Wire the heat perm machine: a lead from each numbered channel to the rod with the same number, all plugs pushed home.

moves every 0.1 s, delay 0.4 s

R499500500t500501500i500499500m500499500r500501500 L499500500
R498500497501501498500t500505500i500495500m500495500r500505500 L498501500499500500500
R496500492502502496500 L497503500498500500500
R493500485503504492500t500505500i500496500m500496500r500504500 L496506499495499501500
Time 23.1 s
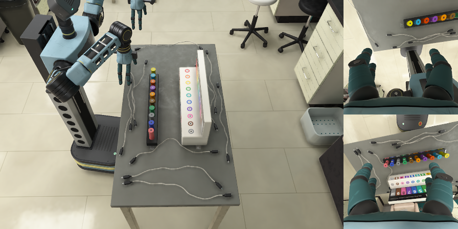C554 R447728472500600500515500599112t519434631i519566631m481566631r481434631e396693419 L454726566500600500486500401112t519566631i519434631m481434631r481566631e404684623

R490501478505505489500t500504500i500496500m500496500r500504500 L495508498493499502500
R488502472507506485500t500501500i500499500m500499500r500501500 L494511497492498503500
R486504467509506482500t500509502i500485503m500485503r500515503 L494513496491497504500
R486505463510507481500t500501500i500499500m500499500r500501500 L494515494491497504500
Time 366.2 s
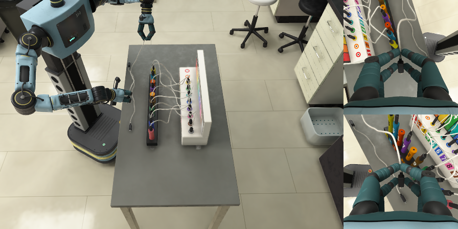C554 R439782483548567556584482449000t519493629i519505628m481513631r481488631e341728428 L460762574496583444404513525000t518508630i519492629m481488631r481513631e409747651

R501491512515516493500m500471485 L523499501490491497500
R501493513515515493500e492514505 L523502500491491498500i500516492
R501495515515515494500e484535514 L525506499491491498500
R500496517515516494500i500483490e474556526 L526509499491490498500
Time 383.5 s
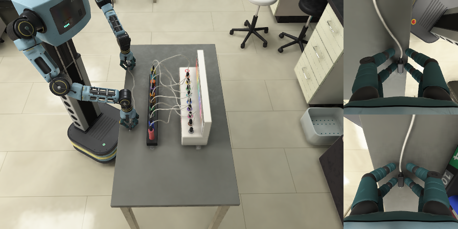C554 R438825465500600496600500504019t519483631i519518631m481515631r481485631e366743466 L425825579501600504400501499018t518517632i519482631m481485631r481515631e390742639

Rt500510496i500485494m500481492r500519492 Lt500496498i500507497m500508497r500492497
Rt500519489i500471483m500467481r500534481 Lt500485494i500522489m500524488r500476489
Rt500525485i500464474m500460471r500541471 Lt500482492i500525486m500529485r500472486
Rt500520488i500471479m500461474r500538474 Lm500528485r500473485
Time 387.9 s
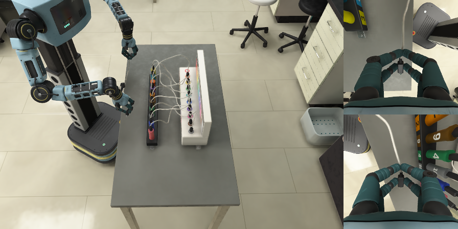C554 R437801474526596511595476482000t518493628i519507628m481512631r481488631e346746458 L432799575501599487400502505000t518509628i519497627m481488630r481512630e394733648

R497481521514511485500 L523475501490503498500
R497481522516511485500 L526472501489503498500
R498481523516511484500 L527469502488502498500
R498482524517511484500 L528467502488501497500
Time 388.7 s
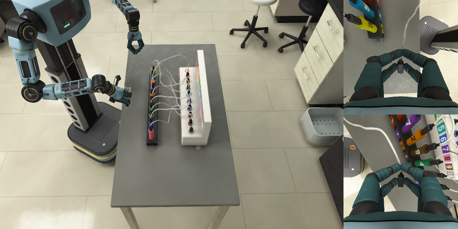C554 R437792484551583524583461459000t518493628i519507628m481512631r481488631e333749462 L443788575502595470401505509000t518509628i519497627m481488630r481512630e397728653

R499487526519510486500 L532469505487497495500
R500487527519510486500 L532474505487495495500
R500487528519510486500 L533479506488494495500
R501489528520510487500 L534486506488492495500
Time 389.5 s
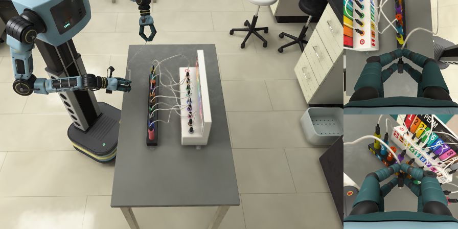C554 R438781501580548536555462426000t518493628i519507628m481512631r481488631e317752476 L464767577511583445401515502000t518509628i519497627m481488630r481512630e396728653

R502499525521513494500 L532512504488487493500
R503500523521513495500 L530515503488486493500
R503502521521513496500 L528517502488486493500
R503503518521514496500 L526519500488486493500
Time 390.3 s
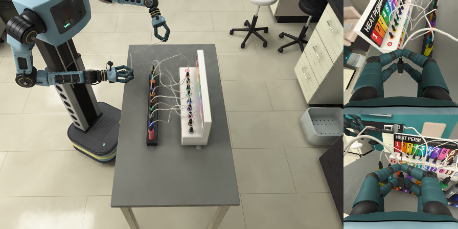C554 R440778518596516525526495404000t518493628i519507628m481512631r481488631e314753489 L487770580537561430407524472000t518509628i519497627m481488630r481512630e395738644

R514512505509511496500 L523528476484490495500
R522513504499507497500 L529529466480494496500
R529512504491504498500 L534528459478497498500
R535510504486501500500 L536522455477499499500
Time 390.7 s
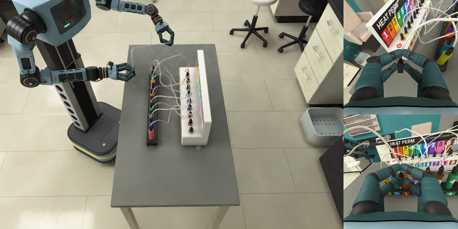C554 R442780522599507512511517402000t518493628i519506628m481512631r481488631e318754490 L495776579552548429415526455000t518509628i519497627m481488630r481512630e392744636

R538508504484500500500 L535516455477499499500
R536505503485500500500 L530510460479499499500
R533503503487500500500 L524505466482500499500
R526501502490500500500 L517502475486500500500
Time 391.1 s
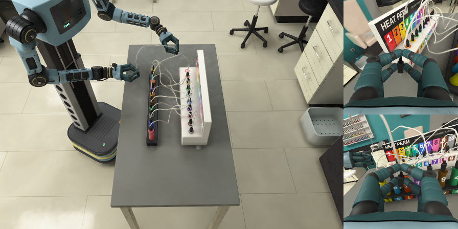C554 R448784524600502503502521402000t518493628i519506628m481512631r481488631e328756493 L504785570560530426420519443000t518509628i519497627m481488630r481512630e398752621

R519500502493500500500 L512500482490500500500
R510500501 L506500490
R504500500m500460472
hold
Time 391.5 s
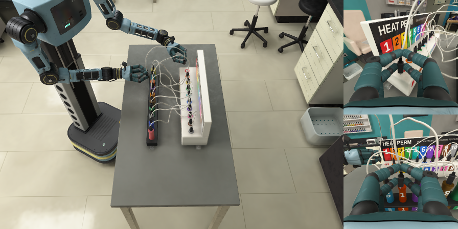C554 R461786525600502502502504400000t518493628i519506628m481512631r481488631e340757497 L516790557560511421420505440000t518509628i519497627m481488630r481512630e412754604

L499500499m500540471
R499500500 L499500499
Ri500471479
hold
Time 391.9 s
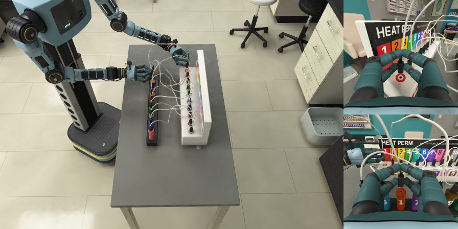C554 R466786526600502501501497400000t518493628i519506628m481512631r481488631e345756498 L519790553560503420420500440000t518508628i519498627m481488630r481512630e418753599

hold
R498500499r500539473
hold
hold
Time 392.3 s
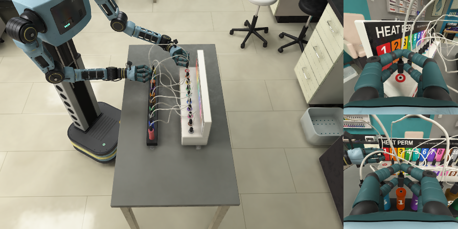C554 R466787526600503501501497400000t518493628i519506628m481512631r481488631e345756498 L519790552560504420420500440000t518508628i519498627m481488630r481512630e418752599

hold
hold
Rt500519489
Ri500472480m500461473r500538473
R498499499
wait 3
R499501499500500501500 L499501499
R500503499500500502500 L500504498501500501500
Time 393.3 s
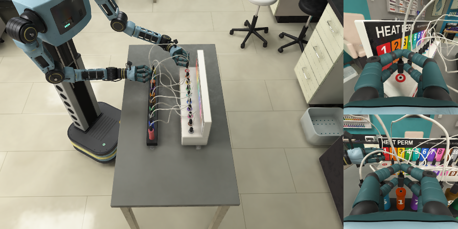C554 R466787525600503501502498400000t518493628i519506628m481512631r481488631e345756498 L519790552560504420420500440000t518508628i519498627m481488630r481512630e418752599

R500506499500500502500 L500506498
R500507499 L499507498
R500508499500500501500 L499508499
R499508499 L499508499
R499510500 L499510500
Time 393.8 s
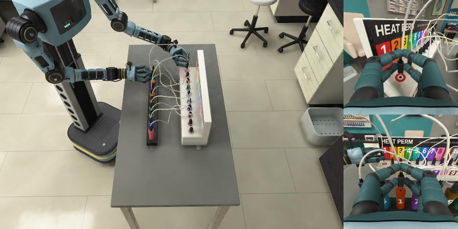C554 R466788525600504502502498400000t518493628i519506628m481512631r481488631e345756498 L519791552560504420420500440000t518508628i519498627m481488630r481512630e418752599

R499511500 L499511500
R500510500500500501500 L499510499501500501500
R500510499 L500509498
R498509498501500501500 L499508500501500502500
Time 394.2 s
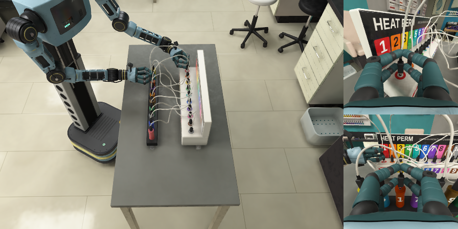C554 R467790525600505502502498400000t518493628i519506628m481512631r481488631e347756498 L519794552560505420420499440000t518508628i519498627m481488630r481512630e420752598

R496506498502500500500 L499506502499500502500
R497505500500500500500 L497504501500500500500
R499505501498500501500 L497504498501500499500
R501505501499500503500 L499504497502500501500
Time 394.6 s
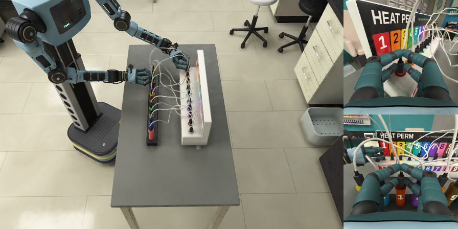C554 R467793525600505501502498400000t518493628i519506628m481512631r481488631e349755498 L519797552560505420420499440000t518508628i519498627m481488630r481512630e424750597

R502505499502500504500 L501504497502500503500r500461472
R500505498502500503500 L500504498501500503500
R498505499501500501500 L499504500500500501500
R498505499500500500500
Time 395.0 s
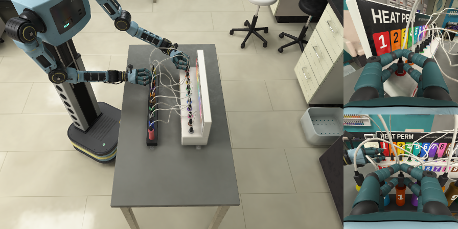C554 R467793525600504501501497400000t518493628i519506628m481512631r481488631e350755498 L519797552560504420420500439000t518508628i519498627m481488631r481511630e425749597

Rr500538474
hold
hold
R498506499
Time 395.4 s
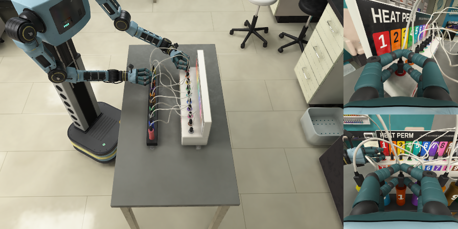C554 R467793525600506501501499400000t518493628i519506628m481512631r481488631e350755498 L519797552560506421420499439000t518508628i519498627m481488631r481512630e424750597

R499507500
R499508500
R499509500r500537474
hold
Rm500461473
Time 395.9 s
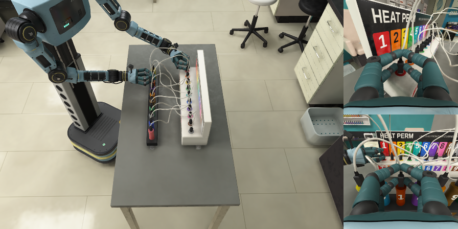C554 R467793525600505501501498400000t518493628i519506628m481512631r481488631e350755498 L519797552560505420420499439000t518508628i519498627m481488631r481512630e424750597

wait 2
R499505499t500516491i500475484m500464477r500534478 L499503499t500483490i500524482m500537475r500464476
R499502499t500505497i500489494m500479489r500519490 L499502499t500493497i500510494m500522489r500479489
R499501499t500493502i500506501m500499498r500500498 Lt500507502i500490503m500501498r500500499
Rt500488503i500513503m500507500r500492500 Lt500511503i500483504m500493500r500508500
Rt501487503i500515503m500507500r500492500 L499501499t500513503i500481504m500493500r500508500
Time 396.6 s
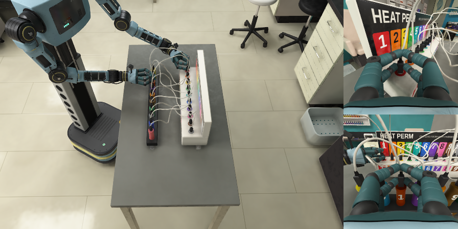C554 R467793525600505501501498400000t518493628i519506628m481513631r481489631e350755498 L519797552561505421420499439000t518508628i519498627m481487631r481511630e425750597

R498500500t501492502m500507501r500492501 L498499501t500508502m500493501r500508501
R493498500t500498500i500505501m500503500r500497500 L493496507t500502501i500494502m500497501r500504501
R488497500r500499500 L486494515501500501500i500499500r500501500
R482495500t500501500i500499500m500499500r500501500 L479490524503500502500i500501500m500501500r500499500
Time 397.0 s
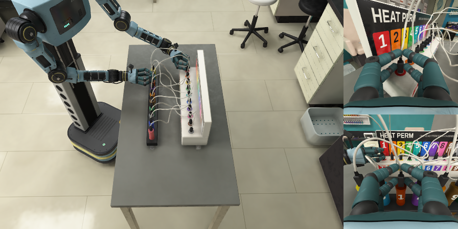C554 R467793525600506501501498400007t518487629i519510629m481515631r481486630e349756498 L519798552560506421420499439005t518513629i519492628m481485630r481514630e424750597

R478494500 L473486532506500504500
R474491499500500501500 L468481541510500507500e450506547
R471488499 L463477546513500510500
R468486500500500502500 L463476546516501513500
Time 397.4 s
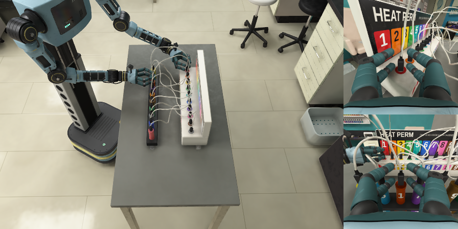C554 R466793525600506501501499400024t518480631i519520631m481520631r481480631e347756498 L518797554560507421420498439024t518520631i519479631m481479631r481521631e421752598

R467485499500500502500 L466476543518501514500
R467485499500500503500 L475479536519501514500
R467484499500500503500 L484482530519500514500
R464481500 L489481527518500513500
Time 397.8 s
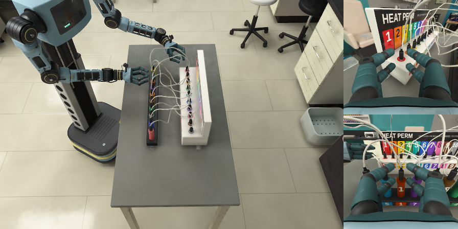C554 R458791525600507501502499400023t519481631i519519631m481519631r481480631e338757499 L509793566560519422421499439023t518519631i519480631m481480631r481520631e405754612

R461478503 L489478526515500512500
R462473508 L484474524511500509500
R467471511 L479472519
R474474512500500498500 L478474513502501502500
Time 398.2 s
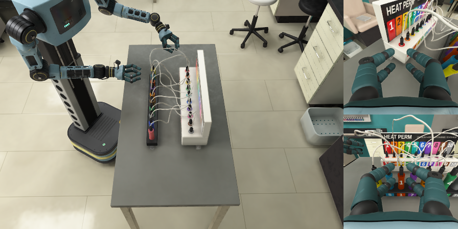C554 R448786525599511502502499400023t519481631i519519631m481519631r481481631e324755502 L500786580554545429421499439023t518519631i519480631m481480631r481520631e397746633

R482480510 L481480508
R490488506 L489488504
L495494501
R499498500
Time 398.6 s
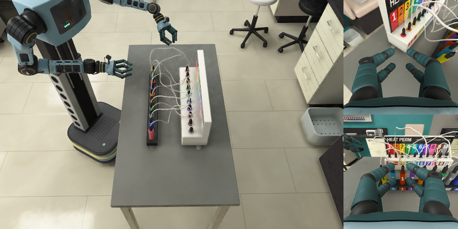C554 R436778527599512502502499400023t519481631i519519631m481519631r481481631e310750508 L496779588548560436421499439023t518519631i519480631m481480631r481520631e396737644

hold
hold
hold
hold
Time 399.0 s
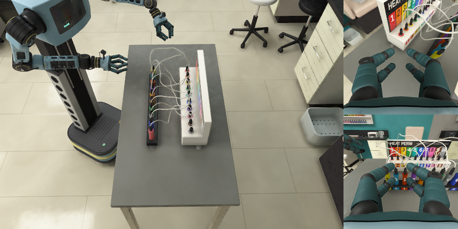C554 R431773530599511502502498400023t519481631i519519631m481519631r481481631e305747510 L491774591548560436420499439023t518519631i519480631m481480631r481520631e391735647

hold
L500500498
hold
hold
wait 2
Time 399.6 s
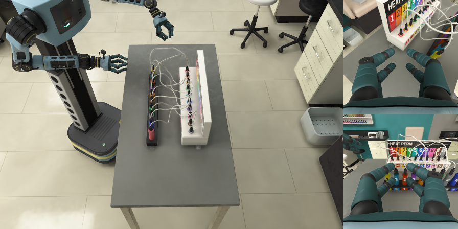C554 R431773530599511502502498400023t519481631i519519631m481519631r481481631e305747510 L491773591547560436420498440023t518519631i519480631m481480631r481520631e391735647

hold
hold
hold
hold
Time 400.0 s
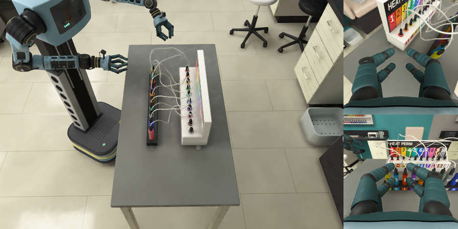C554 R431773530599511502502498400023t519481631i519519631m481519631r481481631e305747510 L491774591547560436420498440023t518519631i519480631m481480631r481520631e392735647

hold
hold
hold
hold
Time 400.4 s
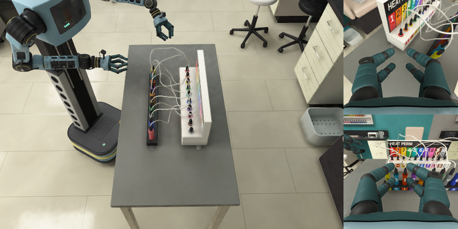C554 R431773530599511502502498400023t519481631i519519631m481519631r481481631e305747510 L491774591547560436420498440023t518519631i519480631m481480631r481520631e392735647

done
